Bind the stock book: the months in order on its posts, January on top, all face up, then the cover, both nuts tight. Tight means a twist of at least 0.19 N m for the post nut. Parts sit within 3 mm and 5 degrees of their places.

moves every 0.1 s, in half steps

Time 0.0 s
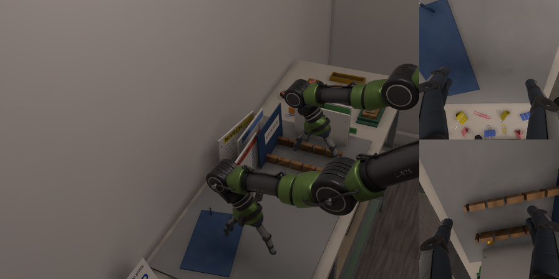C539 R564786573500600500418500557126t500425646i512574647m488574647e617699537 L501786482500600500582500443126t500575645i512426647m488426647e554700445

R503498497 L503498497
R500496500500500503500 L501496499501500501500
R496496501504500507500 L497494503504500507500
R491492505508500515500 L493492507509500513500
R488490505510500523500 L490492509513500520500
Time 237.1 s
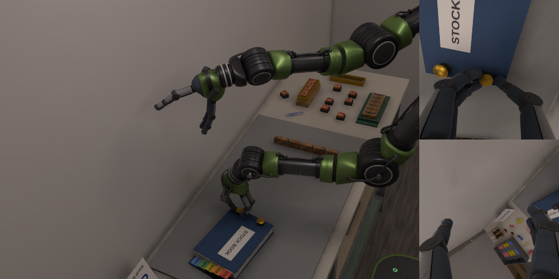C539 R463692511432573490570569518126t500425645i512574647m488574646e595672549 L494795522503600498416504554020t500517645i512479647m488481647e590727492

L501498504500532500500t500485493i500515495m500513495
L501496504500548500500t500481491i500519493m500517493
L503496505500566500500t500483492m500515495
L503494505501580502500
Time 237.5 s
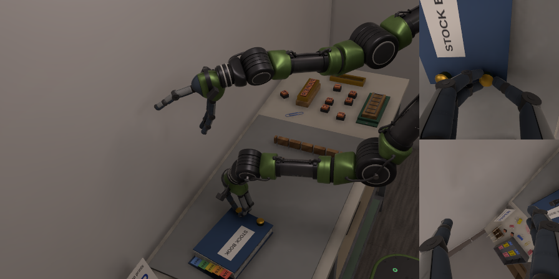C539 R463692511432573490570569518126t500425645i512574647m488574646e595672549 L494796522503600497432504573013t500513643i512482646m488484646e588726492

L506494505501596502500
L509494506502610499500
L509494506502618499500
L511494505500620500500
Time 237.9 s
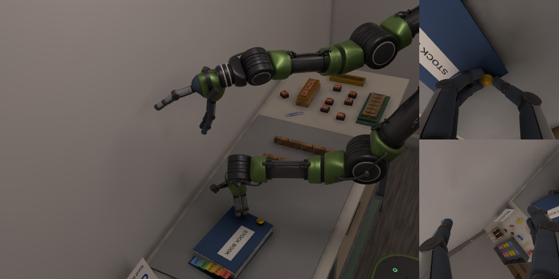C539 R463692511432573490570569518126t500425645i512574647m488574646e595672549 L495796523500600495488505599013t500513643i512482646m488484646e580722491

L512494503498620501500
L514494502497620500500
L514494502496620501500
L516494501496620501500
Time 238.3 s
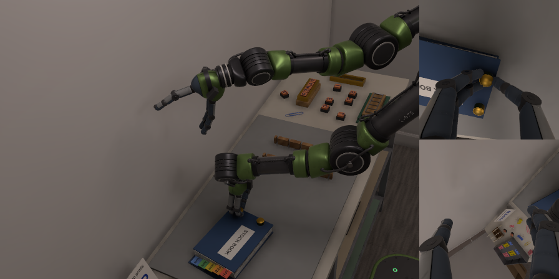C539 R463692511432573490570569518126t500425645i512574647m488574646e595672549 L496796523496600495557507582013t500513643i512482646m488484646e570714494

L515494497495620503500
L515494494497620502500
L513494491497620502500
L512494489497620502500
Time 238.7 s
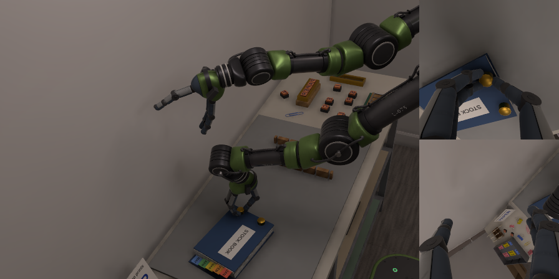C539 R463692511432573490570569518126t500425645i512574647m488574646e596672549 L497796522490600498597510524013t500513643i512482646m488484646e565709498

L508494487498620501500
L505494487498620501500
L501494487499620498500
L497494490497620500500
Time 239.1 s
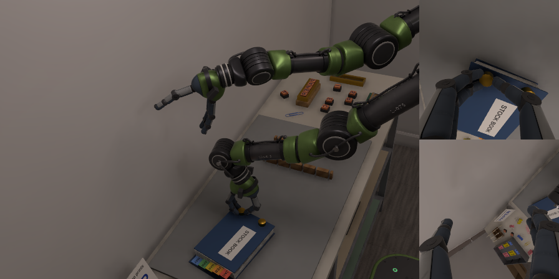C539 R463692512432573490570569518126t500425645i512574647m488574646e596672549 L497796520491599505588510453013t500513643i512482646m488484646e565709501

L494494492496620498500
L494494495496618498500
L493494497493618497500i500518493m500514494
L492494499493618500500
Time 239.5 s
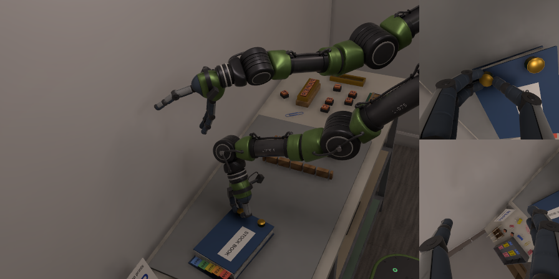C539 R463692511432573490570569518126t500425645i512574647m488574646e595672549 L496796519497600508535508407013t500513643i512482646m488484646e569711503

L493494500493620500500
L494494502494620502500
L495494503494620502500
L496494505497618502500
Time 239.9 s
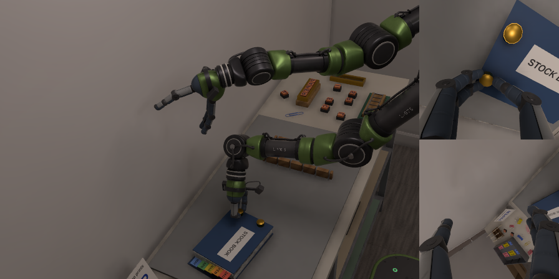C539 R463692511432573490570569518126t500425645i512574647m488574646e595672549 L494796519502600505464505407013t500513643i512482646m488484646e578718502

L497494507497618502500
L497494507500618503500
L500494507500620503500
L500496507501616502500
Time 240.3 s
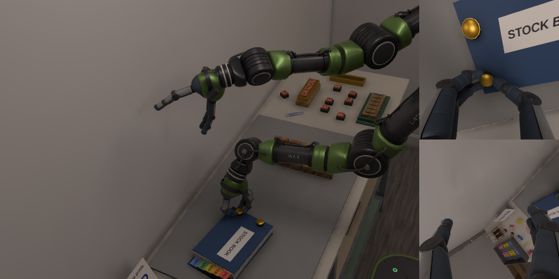C539 R463692511432573490570569518126t500425645i512574647m488574646e595672549 L493796520504600502411504454013t500513643i512483646m488485646e587724497

L502496506500596503500
L502496506500572503500
L503496505500542503500
hold
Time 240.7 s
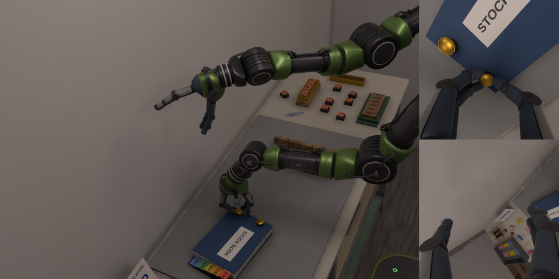C539 R463692511432573490570569518126t500425645i512574647m488574646e595672549 L493796521504600499400504501013t500513643i512483646m488485646e591726494

hold
hold
hold
L504496502500498500500t500492497i500509497m500507498
L503494500500492500500t500499500i500501500m500501500
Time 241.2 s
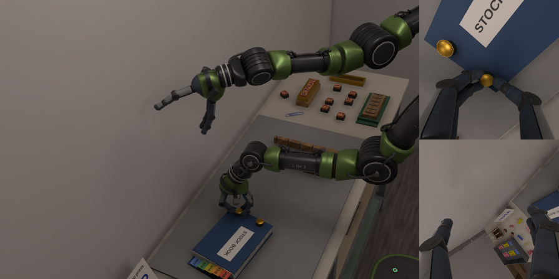C539 R463692511432573490570569518126t500425645i512574647m488574646e595672549 L493796521503600500400503503013t500514644i512482646m488485646e591727494

L502492499500476500500t500501500i500499500m500499500
L500488497500454500500t500502500i500497500m500497500
L499488496500420500500t500503499i500497499m500497499
L500488493500388500500t500506500i500496499m500496499
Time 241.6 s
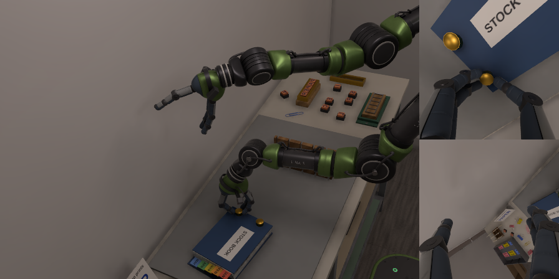C539 R463692511432573490570569518126t500425645i512574647m488574646e595672549 L493795521504600501402504479020t500516644i512479647m488481646e589726496

L500492490500368500500t500507501i500496500m500496500
L505494489499360498500i500498500
L509496491499358498500t500504502
L510496493502358499500t500502501
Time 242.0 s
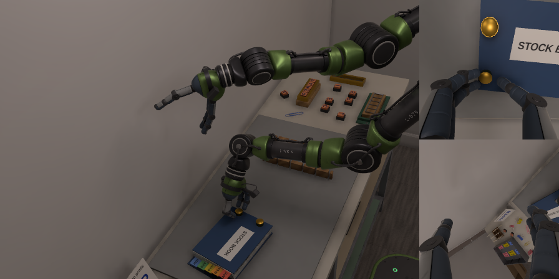C539 R463692512432573490570569518126t500425645i512574647m488574646e595672549 L493794519502600504448505415029t500523645i512476646m488477646e580720501

L514498495503358498500
L514496495504358499500t500501500
L518496497504358499500
L517496500506360501500
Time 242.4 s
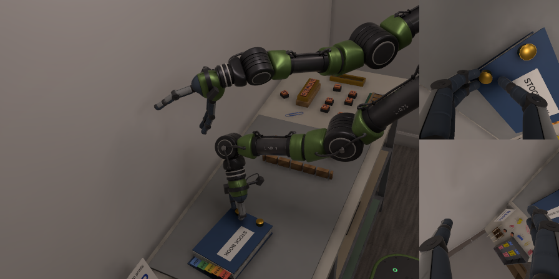C539 R463692511432573490570569518126t500425645i512574647m488574646e595672549 L494794519497600507531508405031t500525646i512476646m488477646e569711503

L515498504504360502500
L515498507504360502500
L511496509501358502500
L511496512500358500500
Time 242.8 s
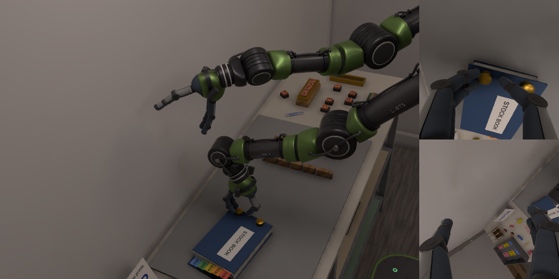C539 R463692511432573490570569518126t500425645i512574647m488574646e595672549 L496794520490599504592511462031t500525646i512476646m488477646e565708501

L504496512500358497500
L502496513502360496500
L497496510504360495500
L496496508505360494500
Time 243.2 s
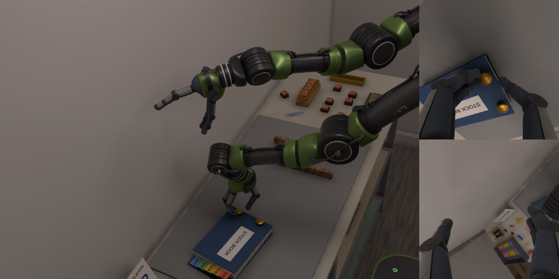C539 R463692511432573490570569518126t500425645i512574647m488574646e595672549 L496794522492600496589509544031t500525646i512476646m488477646e565710497

L493496505507358495500
L495496503507358495500
L495496503506358498500
L496496501506360501500
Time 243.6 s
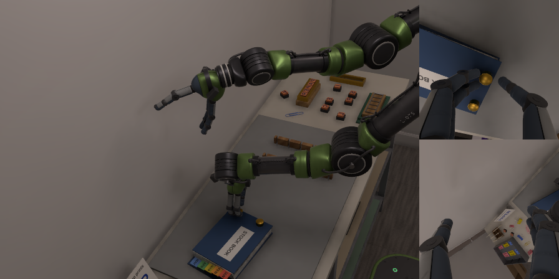C539 R463692511432573490570569518126t500425645i512574647m488574646e595672549 L494794522499600495525505597031t500525646i512476646m488477646e574717492

L496498501504360502500
L496498498501360502500
L496500498501364502500
L498504497500370503500
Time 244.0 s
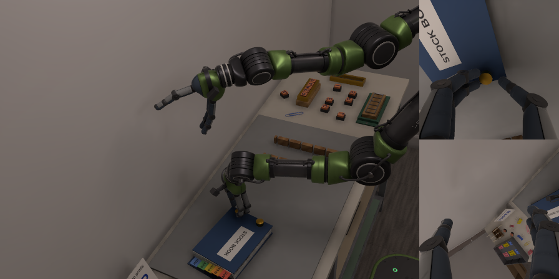C539 R463692511432573490570569518126t500425645i512574647m488574646e595672549 L493794522503600496452505588031t500525646i512476646m488477646e585724491

L500506497500406503500
L503506498500450503500
hold
hold
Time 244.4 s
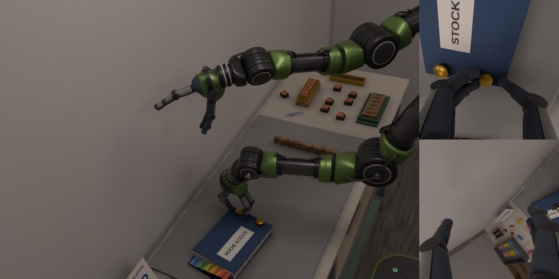C539 R463692512432573490570569518126t500425645i512574647m488574646e595672549 L493795521503600498415504552031t500525646i512476646m488477646e589726492

hold
L504498502500500500500t500497500i500502500m500502500
Lt500489500i500510500m500510500
Lt500496499i500502500m500502500
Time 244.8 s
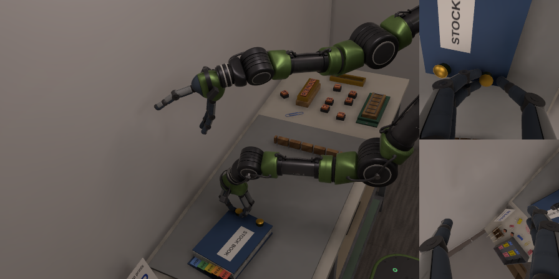C539 R463692511432573490570569518126t500425645i512574647m488574646e595672549 L493796521503600498415504552022t500519646i512480647m488480647e590726492

L501500502t500489496i500508498m500508498
Lt500485492i500512495m500512495
L501498502t500482491i500515494m500515494
Lt500486494
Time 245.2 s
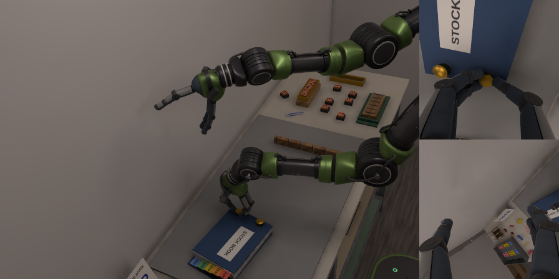C539 R463692511432573490570569518126t500425645i512574647m488574646e595672549 L493796521503600498415504552014t500513642i512482645m488482645e589726492

Lt500485494i500515495m500516494
hold
L501496502501506502500
L501496502501514502500
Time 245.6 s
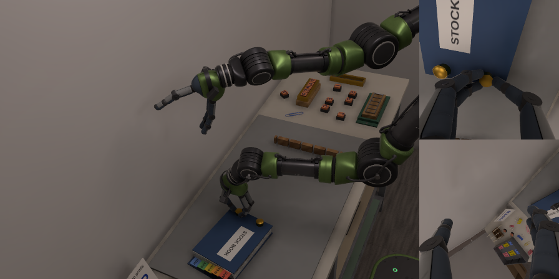C539 R463692511432573490570569518126t500425645i512574647m488574646e595672549 L493796521503600498416504554014t500513643i512482645m488483645e590726492

L502496503500528500500
L502496506500544500500
L502496506500562500500
L505496507500578500500
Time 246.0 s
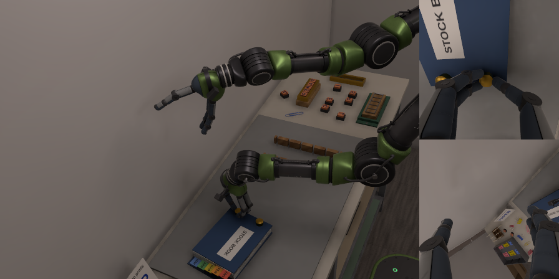C539 R463692511432573490570569518126t500425645i512574647m488574646e595672549 L493796522503600497434504575014t500513643i512483645m488483645e587725491

L508494504500594500500
L509494506500608500500
L511496505500616500500
L512496503500620500500
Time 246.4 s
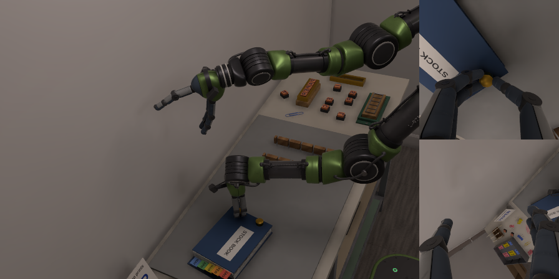C539 R463692511432573490570569518126t500425645i512574647m488574646e595672549 L494796522500600495493505600013t500513643i512483645m488483645e580722491

L512496503499620498500
L514496502497620500500
L516496501496618501500
L516496498497618502500
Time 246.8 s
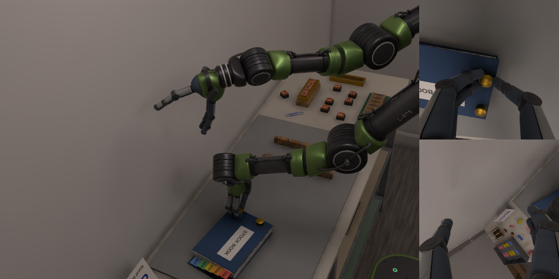C539 R463692511432573490570569518126t500425645i512574647m488574646e595672549 L495796522496600495561507579013t500513643i512483646m488483645e570714494

L515496497495620503500
L514496492495620503500
L513496491497620502500
L512494489498618504500
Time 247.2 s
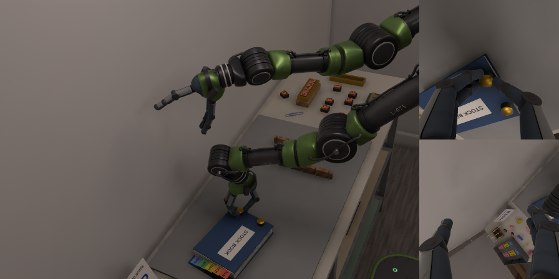C539 R463692512432573490570569518126t500425645i512574647m488574646e596672549 L496796521491600498598509518013t500513643i512483646m488483645e564708498

L508494487500618503500
L503496488498618501500
L499494488499620498500
L497494490497620500500
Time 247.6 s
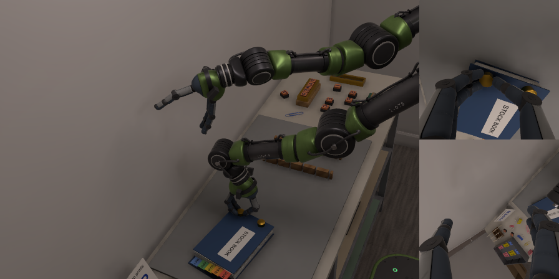C539 R463692512432573490570569518126t500425645i512574647m488574646e595672549 L496796520492599506585510449013t500513643i512483646m488483645e564707501

L496494491496620498500
L493494493496618498500
L492494496493618497500
L492494499494620499500
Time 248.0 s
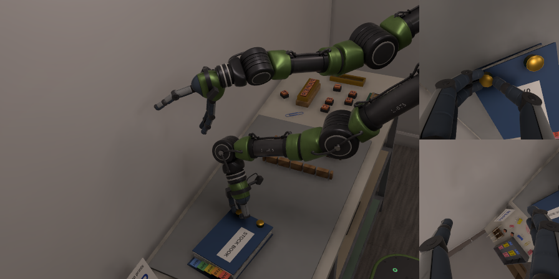C539 R463692511432573490570569518126t500425645i512574647m488574646e595672549 L495796518498600507530507405013t500513643i512483646m488483646e567710503

L494494502493620500500
L495496503494620502500
L495496503495618503500
L496496505497618502500
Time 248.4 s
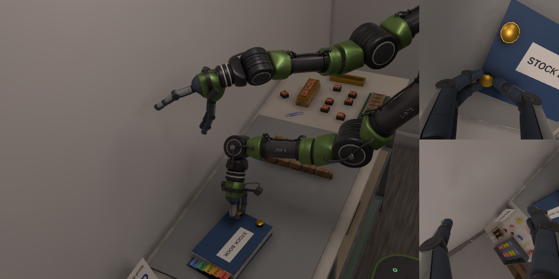C539 R463692511432573490570569518126t500425645i512574647m488574646e595672549 L493796519502600504459505409013t500513643i512483646m488483645e577717502

L497496507497620502500
L497496507498620501500
L499496508500620503500
L500496510501616502500
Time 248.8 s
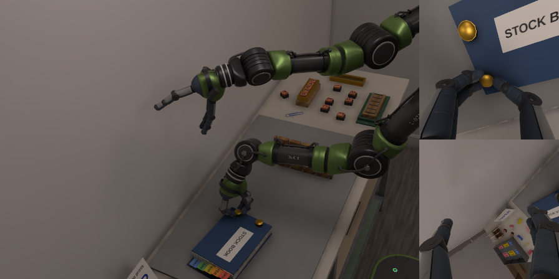C539 R463692511432573490570569518126t500425645i512574647m488574646e595672549 L492796520504600501409504459013t500514643i512483646m488484645e586724498

L501496509501600502500
L502496506500576503500
L502496503500546503500
L504496502
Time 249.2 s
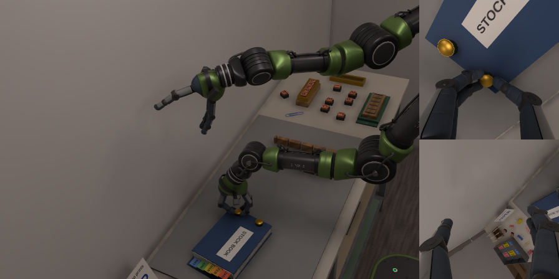C539 R463692511432573490570569518126t500425645i512574647m488574646e595672549 L492796521503600499400503501013t500514643i512483646m488483645e590726494

L504496502500508500500
hold
hold
L508496501
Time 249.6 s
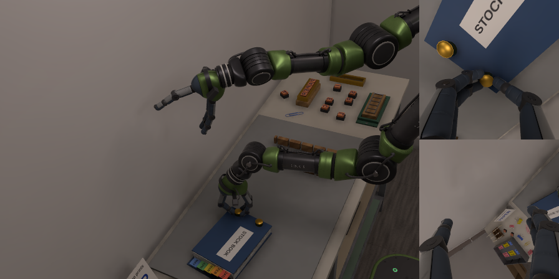C539 R463692511432573490570569518126t500425645i512574647m488574646e595672549 L492796521504600500400504503013t500514643i512483646m488484645e590726494

L514496502
L521496505
L525496507
L521496505
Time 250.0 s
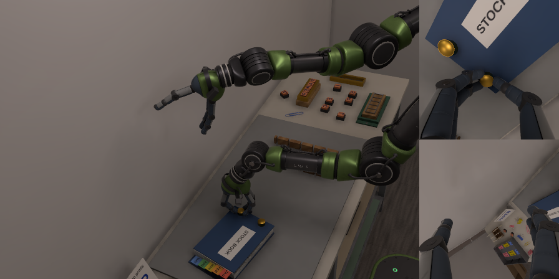C539 R463692511432573490570569518126t500425645i512574647m488574646e595672549 L495796521504600500400504503013t500514643i512483645m488484645e592727494

hold
L506496501
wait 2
L503496500500498500500t500492497i500507498m500507498
L503496500500492500500t500501500i500501500m500501500
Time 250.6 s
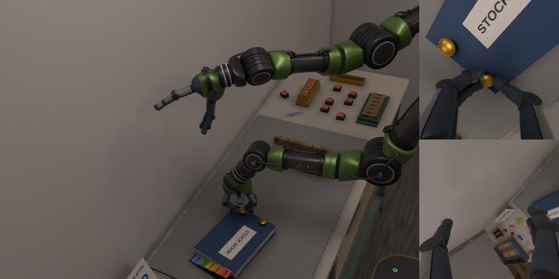C539 R463692511432573490570569518126t500425645i512574647m488574646e595672549 L496796521504600500400504503014t500514643i512483646m488483646e593728494

L502492499500476500500t500502500i500499500m500499500
L500490500500456500500t500502500i500497500m500498500
L499488498500422500500t500503500i500496500m500496500
L499488496500390500500
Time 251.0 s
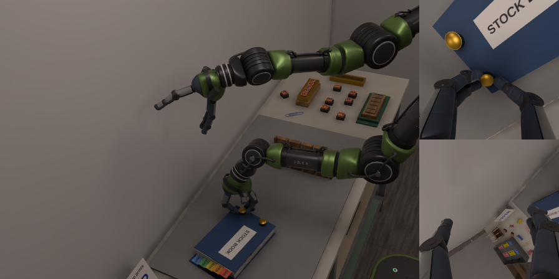C539 R463692511432573490570569518126t500425645i512574647m488574646e595672549 L496795521504600501402504479020t500517644i512480646m488480646e592727495

L503490493498370501500i500498499m500498499
L505494494498362501500t500503501i500499500
L507496495498362501500t500504501i500499500m500499500
L509498496500362500500t500504501i500499501m500499501
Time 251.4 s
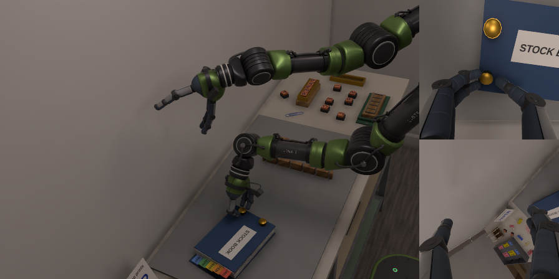C539 R463692512432573490570569518126t500425645i512574647m488574646e595672549 L496794520502600504448504415025t500520644i512478646m488478645e583722501

L510496497502362499500t500504501i500499501m500499501
L512496496502360499500m500499501
L513496498503362500500i500499500
L514496502503362500500
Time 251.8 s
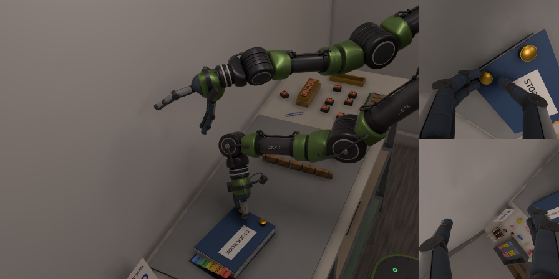C539 R463692511432573490570569518126t500425645i512574647m488574646e595672549 L497795520498600506529506404030t500524645i512477647m488477647e572713504

L513496505503362500500
L512496506500362500500
L510496507500362500500
L509496509500362500500
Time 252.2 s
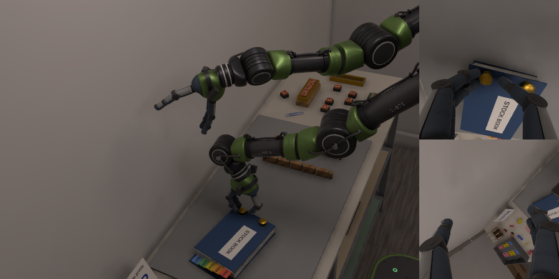C539 R463692511432573490570569518126t500425645i512574647m488574646e595672549 L499795521493600503590507457031t500524645i512477646m488477647e565708502

L505496511502362499500
L504496509500360497500
L501496509502360496500
L500498507503362498500
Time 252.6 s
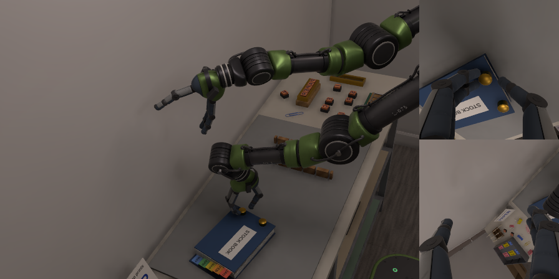C539 R463692511432573490570569518126t500425645i512574647m488574646e595672549 L499794523494600497592507539031t500524645i512476646m488477647e566710497

L497498507503362498500
L496498505504362499500
L495496503504362499500
L494496502503362500500
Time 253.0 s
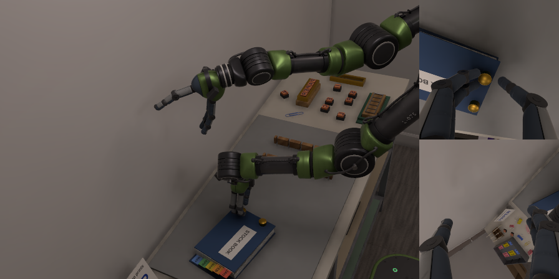C539 R463692511432573490570569518126t500425645i512574647m488574646e595672549 L497794523499600495532505595031t500524645i512476646m488477647e576719493

L496496501503362500500
L497498500501362502500
L498502497501364502500
L498504497500370503500
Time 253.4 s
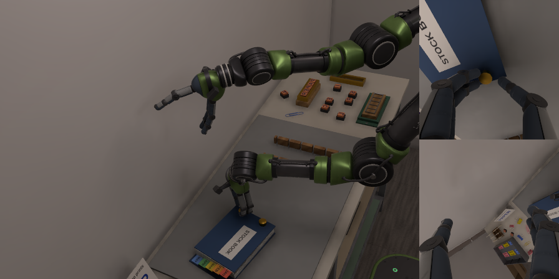C539 R463692511432573490570569518126t500425645i512574647m488574646e595672549 L496795523503600496451505587031t500524645i512476646m488477647e587725491

L500506497500408503500
L502506499500452503500
L504504499
L504502499
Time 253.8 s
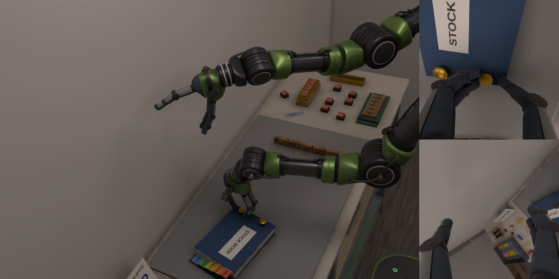C539 R463692511432573490570569518126t500425645i512574647m488574646e595672549 L496796522503600498420504560031t500524645i512476646m488477647e591727492

hold
hold
L503500500500500500500t500493500i500507500m500508500
Lt500498500i500501500m500502500
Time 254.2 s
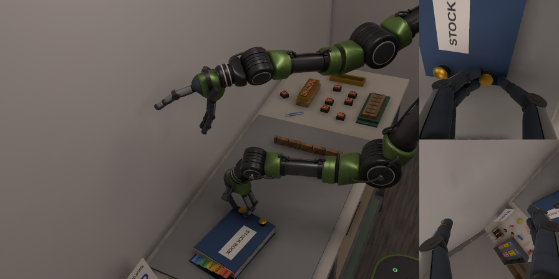C539 R463692511432572490570569518126t500425645i512574647m488574646e595672549 L496796522503600498420504560026t500522645i512479647m488479647e592727491

Lt500491497i500507498m500507498
Lt500486494i500512496m500511495
Lt500480491i500516494m500516493
Lt500485494m500514495
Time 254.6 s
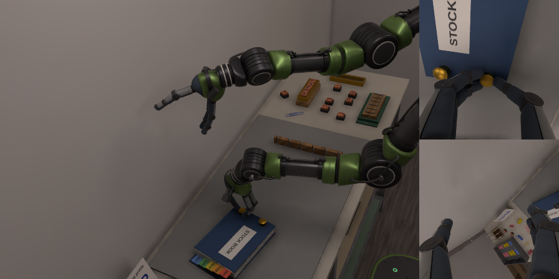C539 R463692511432573490570569518126t500425645i512574647m488574646e595672549 L496796522503600498420504560015t500514642i512482645m488483645e592727491

Lt500485494i500515495m500515495
hold
L500496503501504502500
L500496503501510502500
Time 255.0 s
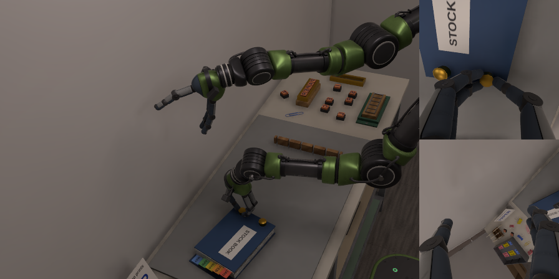C539 R463692511432572490570569518126t500425645i512574647m488574646e595672549 L496796522503600498421504561014t500514643i512482646m488483645e592727491

L501496504501522502500
L501496504500538500500
L502496506500556500500
L505496507500572500500
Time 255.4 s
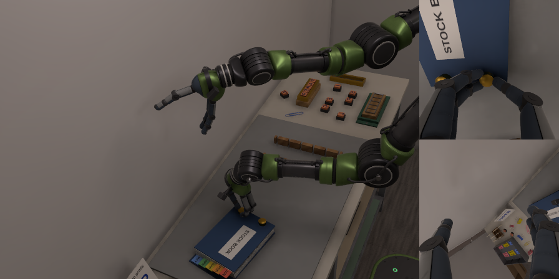C539 R463692511432573490570569518126t500425645i512574647m488574646e595672549 L496796523503600497438504578014t500514643i512482646m488484645e590727491

L506494505500588500500
L507494507500602500500
L509494506502612499500
L511494505502618499500i500516494
